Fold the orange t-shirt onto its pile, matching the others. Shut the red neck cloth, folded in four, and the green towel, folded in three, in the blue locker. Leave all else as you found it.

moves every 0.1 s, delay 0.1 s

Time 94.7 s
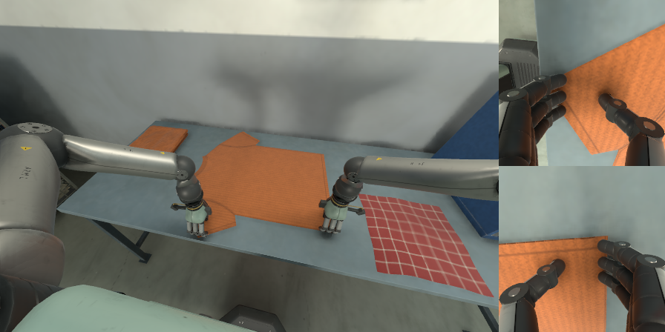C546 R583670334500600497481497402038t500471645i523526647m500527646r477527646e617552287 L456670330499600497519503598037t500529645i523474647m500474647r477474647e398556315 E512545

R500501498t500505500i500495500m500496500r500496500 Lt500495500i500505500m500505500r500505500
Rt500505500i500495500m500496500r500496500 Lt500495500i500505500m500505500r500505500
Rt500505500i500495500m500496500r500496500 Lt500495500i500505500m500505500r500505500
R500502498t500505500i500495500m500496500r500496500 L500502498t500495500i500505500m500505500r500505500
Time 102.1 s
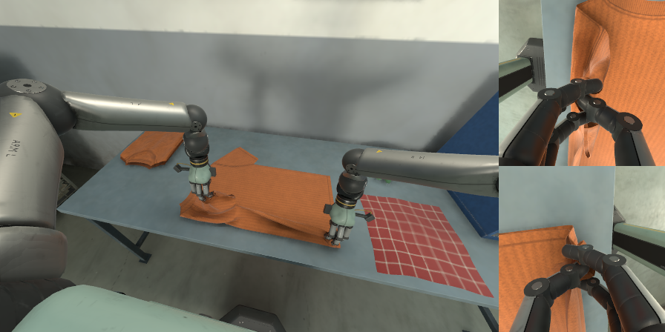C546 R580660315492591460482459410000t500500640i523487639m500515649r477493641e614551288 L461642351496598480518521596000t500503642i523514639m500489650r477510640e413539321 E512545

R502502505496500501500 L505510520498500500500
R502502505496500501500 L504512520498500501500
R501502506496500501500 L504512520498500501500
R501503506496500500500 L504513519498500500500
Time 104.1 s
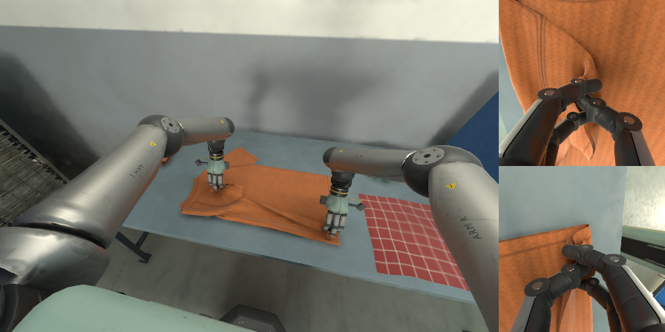C546 R582665322489582444484443419000t500501640i523487639m500515649r477493641e591560300 L466663375494595470518531593000t500503642i523514639m500489650r477510640e452560329 E512545

hold
R500499497 L499499496
hold
R500499497 L499498497
hold
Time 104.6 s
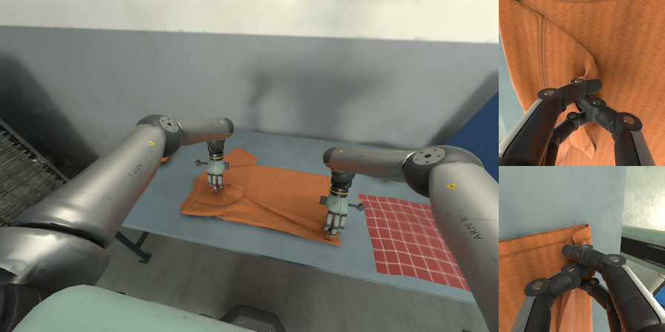C546 R582665322489582444484443419000t500501640i523487639m500515649r477493641e591559300 L466663374494595470518531593000t500503642i523514639m500489650r477510640e452560329 E512545

hold
hold
L499499497
hold
hold
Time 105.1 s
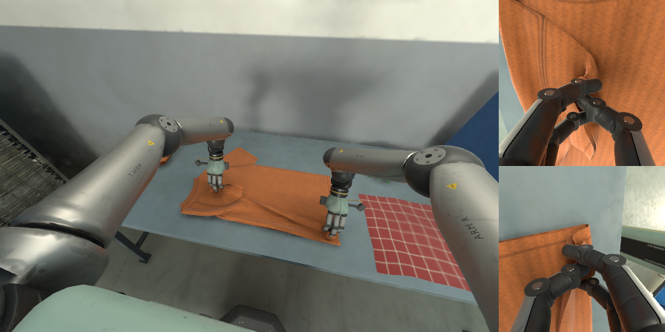C546 R582665322489582444484443419000t500501640i523487639m500515649r477493641e591559300 L466663374494595470518531593000t500503642i523514639m500489650r477510640e451560329 E512545

R500499498t500515490i500501500m500476490r500498499 Li500499501m500526488r500501500
R500499498501500500500t500503497i500512504m500486494r500508503 L500499498t500493494i500488504m500515492r500490503
R500498498502500500500t500482503i500524506m500503497r500522505 L500498499501500499500t500514502i500469507m500494497r500475506
R500498499503500499500t500469505i500535506m500514497r500534505 L500498499t500527503i500466506m500484497r500463505
R500498499503500499500t500467505i500528504m500517498r500529503 L500497499502500500500t500530504i500467504m500481497r500467504
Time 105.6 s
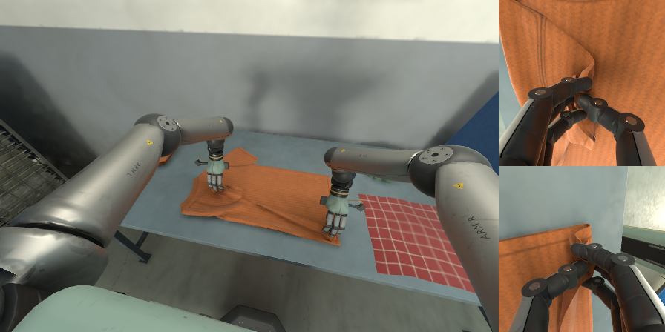C546 R582665322490584447484446418019t500484643i523512645m500521647r477516646e594558299 L466663375494596471518530594019t500517643i523486646m500480647r477483646e451559329 E512545

R499497499503500500500t500477503i500520502r500520501 L500498499502500500500t500522502i500480501
R500497499503500500500t500489501i500513501m500506500r500509500 L499497500502500499500t500510501i500489500m500493499r500491500
R500498499503500499500 L500498499m500498500r500498500
R500498499503500499500t500499500 L500498499502500500500
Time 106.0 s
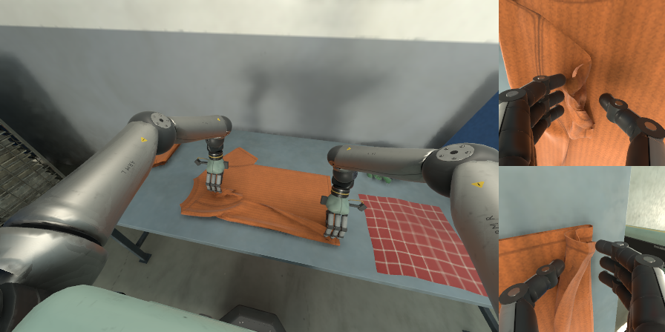C546 R582664323491586450483449415044t500468645i523529647m500530647r477530646e598556298 L466662375495596473519527594044t500532645i523471646m500470646r477470647e448558330 E512545

R500498499503500500500 L500498500502500500500
R499498499503500500500 L500497500
R500498499 L501497499501500499500
R500498499502500500500
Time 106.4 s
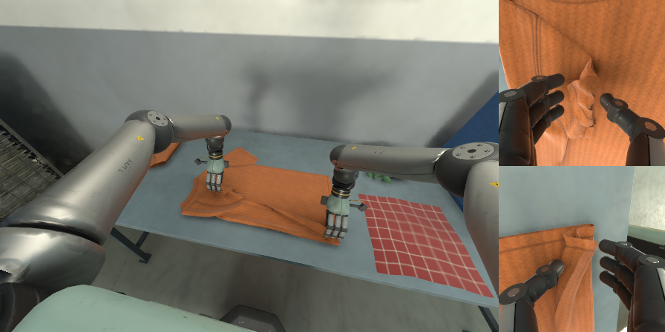C546 R582664323491588453483452414045t500468645i523530647m500530647r477530646e601555296 L466662376496597475519525595045t500532645i523470646m500470647r477470647e446557330 E512545

L499499499501500500500
hold
hold
hold
R500497497502500499500t500497500i500504500m500503500r500504500 L500498497502500500500t500503500i500496500m500496500r500496500
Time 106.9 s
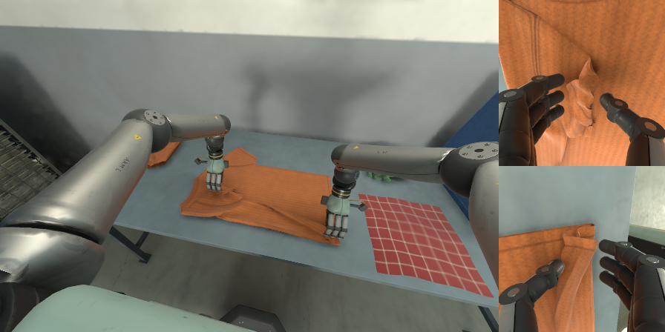C546 R582663323491588454483453413045t500468645i523530647m500530647r477530646e602554296 L466662376495597476519525595045t500532645i523470646m500470647r477470647e446557330 E512545

R500495497505500498500t500493500i500507500m500507500r500507500 L500496496503500499500t500507500i500493500m500493500r500493500
R500493496508500498500t500490500i500510500m500510500r500510500 L500494496505499499500t500510500i500490500m500490500r500490500
R499492496510500498500t500488500i500512500m500511500r500511500 L501494495507499499500t500512500i500488500m500489500r500489500
R500492496512500498500t500488500i500512500m500511500r500512500 L501493495508500498500t500512500i500488500m500488500r500488500
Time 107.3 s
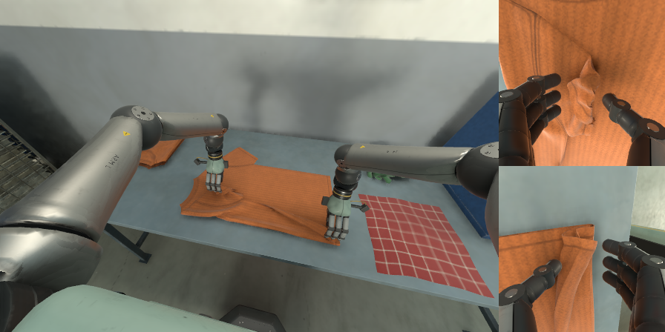C546 R582662322493592462482462409058t500462645i523537647m500538647r477537646e610550291 L466661376496598481518519596058t500539645i523463647m500462647r477463647e437553329 E512545

R500493496514500497500t500490500i500509500m500509500 L501494496509500498500t500509500i500491500
R500494496515500497500 L501495497509500498500t500506500
R499495497515500497500 L501496496509500498500
R499496497515500497500m500501500 L501497496509500498500
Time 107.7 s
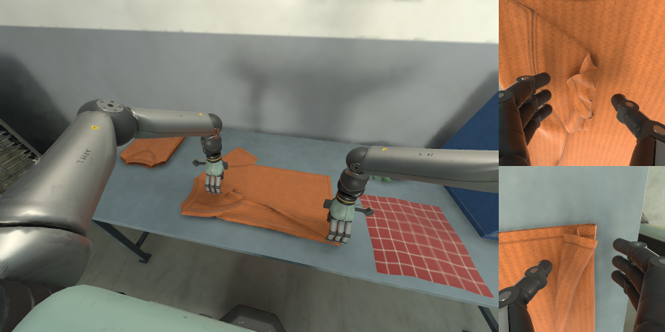C546 R582659322497598483481482403078t500451645i523547647m500547647r477547646e621546283 L467659375499600495519505598078t500548645i523453647m500453647r477453647e425550327 E512545

R499497497516500497500 L501498497510500498500
R500498497515500498500 L500498497510499498500
R500500497514500498500e516510484 L500499497509499498500
R500505498510500498500 L500504498506500499500
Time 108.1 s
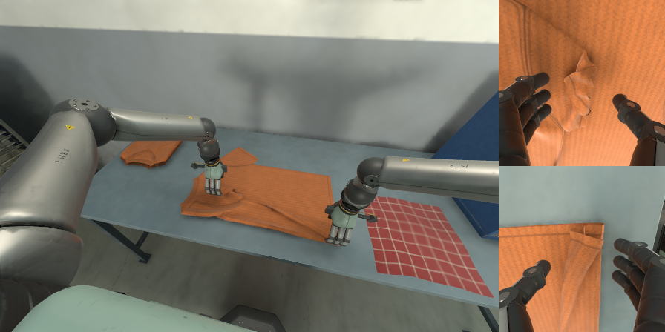C546 R582658322501600505481506402080t500450645i523548647m500548647r477547646e628547275 L467658374502600509518491598079t500549645i523452647m500452647r477453647e417549324 E512545

R501510500506501499500 L500509499503500499500
R501512502503500499500 L500512500
R500511501 L499511499501500500500
R499508500500500500500 L500507499
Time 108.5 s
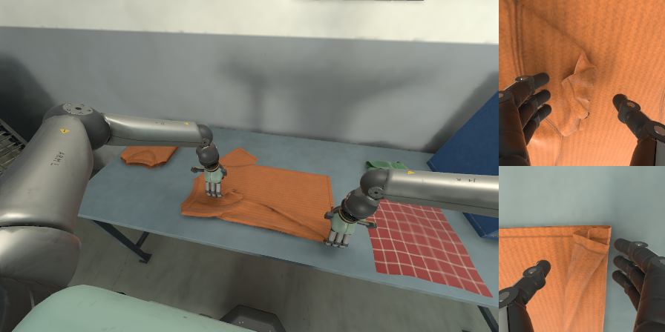C546 R582663322503599514481514403080t500450645i523548647m500548647r477547646e629551275 L467663374503599514518486597079t500549645i523452647m500452647r477453647e416552324 E512545

R500504499 L500503499
hold
R500500499 L500500498
hold
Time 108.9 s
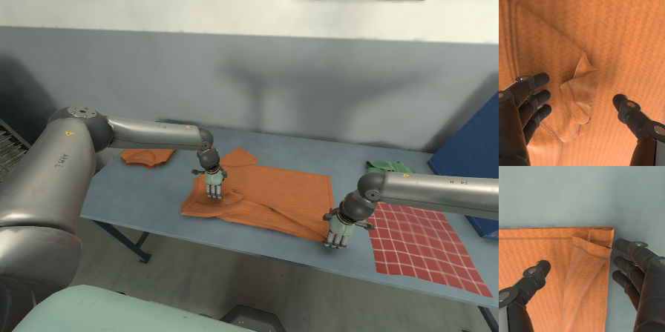C546 R582665322503599514481514403080t500450645i523548647m500548647r477547646e629552275 L467665374503599514519486597079t500549645i523452647m500452647r477453647e416553324 E512545

hold
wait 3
R500499500 L500499500
hold
L500499500
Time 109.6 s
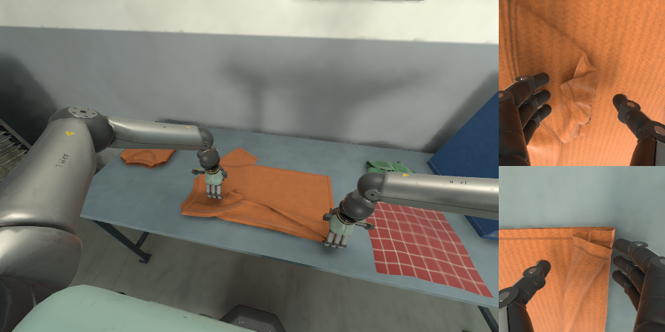C546 R582665323503599513481514403080t500450645i523548647m500548647r477547646e629552275 L468665374503599514519486597079t500549645i523452647m500452647r477453647e416553324 E512545

hold
hold
R499500497 L499501499
R499501496 L499502499
R499502495 L499505498
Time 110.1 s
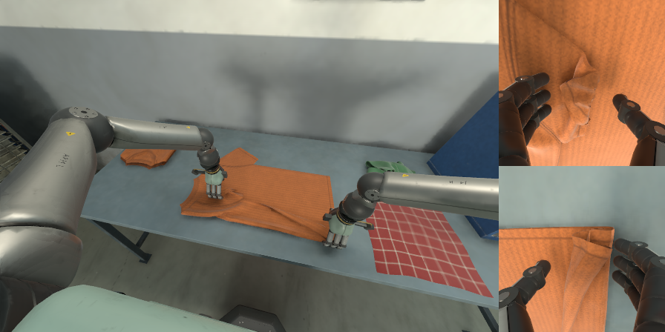C546 R582665322503599513481514403080t500450645i523548647m500548647r477547646e629552275 L467665375503599514519486597079t500549645i523452647m500452647r477453647e417553324 E512545

R499503496 L499506499499500500500
R500502500 L500504503
R502500506 L502501508
R502499509 L503500510
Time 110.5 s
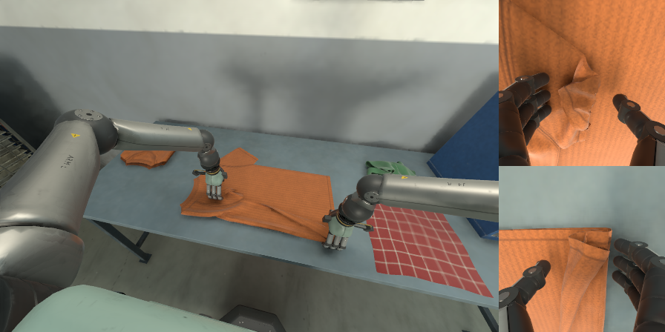C546 R582667323503599513481514403080t500450645i523548647m500548647r477547646e629553275 L468667376503599513519487597079t500549645i523452647m500452647r477453647e418555325 E512545

R502499509 L502499510
R501498509 L502498509
R501497508 L502498509
R501496508 L502497509
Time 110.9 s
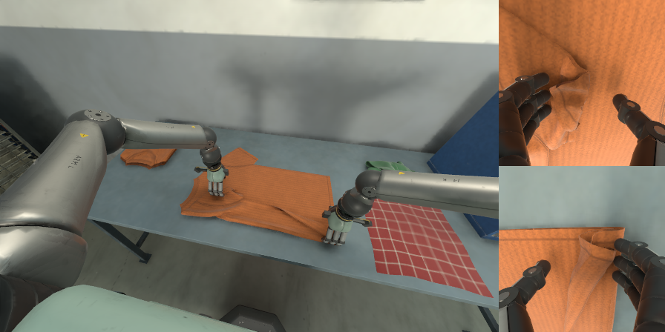C546 R583666327503599513481514403080t500450645i523548647m500548647r477547646e627553277 L469667381503599513519487597079t500549645i523452647m500452647r477453647e422555326 E512545

R502494508 L501495509
R502493508 L502494508
R501494507 L502495508
R502496508 L501496509
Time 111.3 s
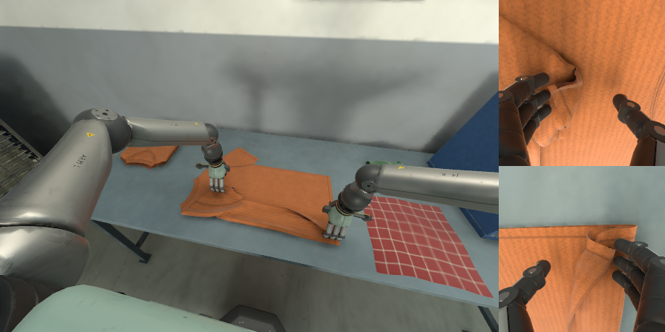C546 R583664331503599513481514403080t500450645i523548647m500548647r477547646e626552278 L469665385503599513519487597079t500549645i523452647m500452647r477453647e425555327 E512545

R502497509 L501496509
R502497509 L502497508
R502497509 L502497508
R502497510 L501498508
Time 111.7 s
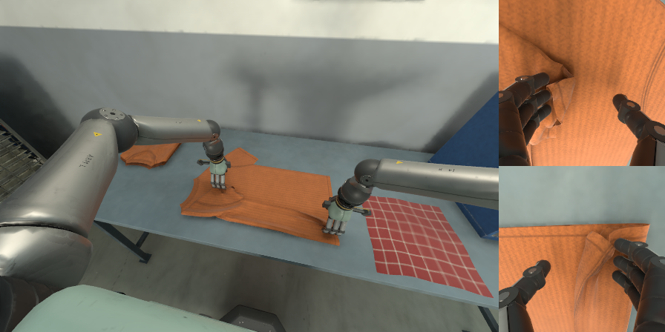C546 R585663336503599513481514403080t500450645i523548647m500548647r477547646e625551279 L470664390503599513519487597079t500549645i523452647m500452647r477453647e428555328 E512545

R501498509 L502498508
R501500509 L502499509
R502501510 L502500509
R502502509 L502501509
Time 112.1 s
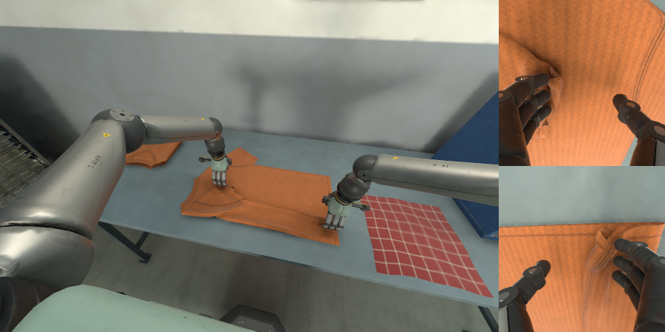C546 R585663340503599513481514403080t500450645i523548647m500548647r477547646e623552281 L471665394503599513518487597079t500549645i523452647m500452647r477453647e433557329 E512545

R502503508 L501501509
R502503508 L501502508
R501503509 L501502508
R502502510 L501501508
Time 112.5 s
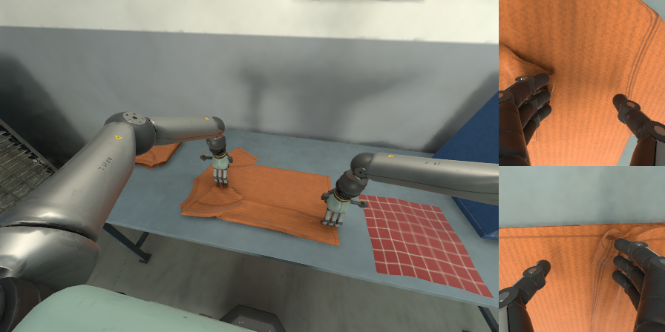C546 R586665345503599513481514403080t500450645i523548647m500548647r477547646e621553283 L472666399503599513519487597079t500549645i523452647m500452647r477453647e438559329 E512545

R502502509 L501500509
R501501509 L502500508
R502500509 L501500508
R502500509 L501500508
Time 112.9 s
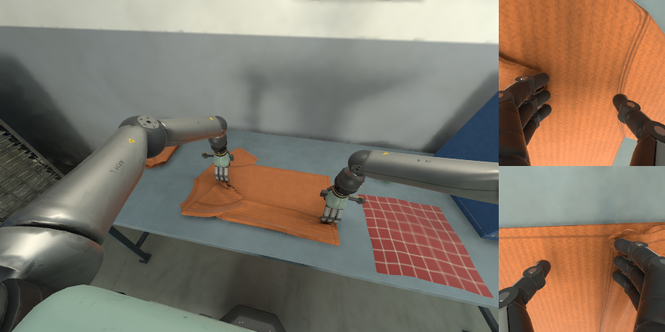C546 R587666348503599513481514403080t500450645i523548647m500548647r477547646e618554285 L473666402503599513519487597079t500549645i523452647m500452647r477453647e444561329 E512545

R501501509 L501500507
R501500508e492501507 L501499506
R502499506e493500506 L501499504
R501498504e495501505 L500499502
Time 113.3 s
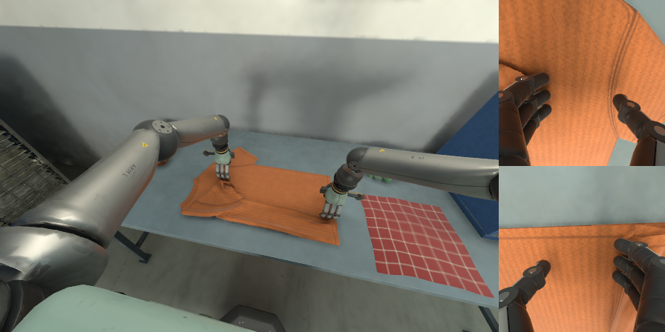C546 R588666352503599513481514403080t500450645i523548647m500548647r477547646e616554287 L473666406503599513518487597079t500549645i523452647m500452647r477453647e450564329 E512545

R500499502e496502504 L500498501
Re497503503
hold
hold
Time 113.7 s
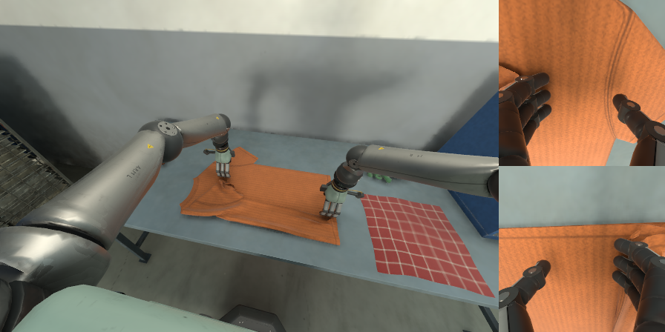C546 R588665353503599513481514403080t500450645i523548647m500548647r477547646e616553287 L474665407503599513519486597079t500549645i523452647m500452647r477453647e451564329 E512545

hold
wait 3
R500499499 L499499497
L499499496
hold
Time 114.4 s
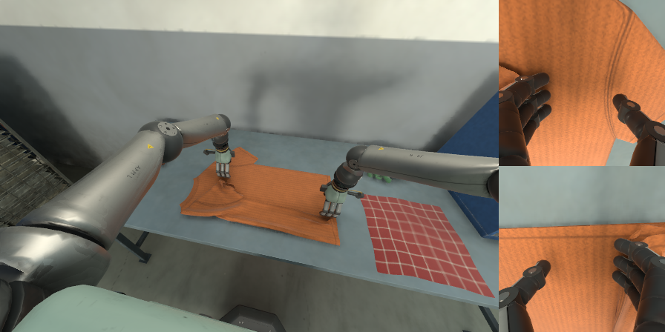C546 R588665353503599513481514403080t500450645i523548647m500548647r477547646e616553287 L473665407503599513519486597079t500549645i523452647m500452647r477453647e451564329 E512545

hold
hold
R500496498500500501500t500504500i500497500m500497500r500496500 L499496497t500496500i500504500m500504500r500503500
R500492496499500501500t500507500i500494500m500493500r500493500 L500492496499501500500t500492500i500507500m500507500r500507500
R500487494498500501500t500511500i500490500m500490500r500490500 L501486495498501501500t500489500i500510500m500510500r500510500
